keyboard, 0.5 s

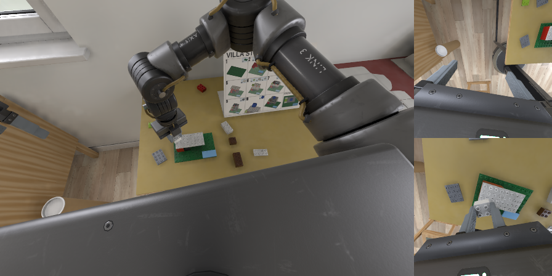R -127 506 269, 0 100 0, 78 0 62, 31. L -465 305 178, 1 100 0, 99 -1 -12, 110. Camera 626, 0 89 46, 100 0 0

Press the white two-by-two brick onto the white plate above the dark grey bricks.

R> a10 q1 x15 L> a10 s9 q1
